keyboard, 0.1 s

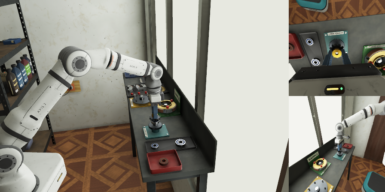R 19 595 1048, 0 100 0, -13 0 99, 29. Camera 700, -2 43 90, 100 5 0

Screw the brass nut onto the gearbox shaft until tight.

> e12 x29
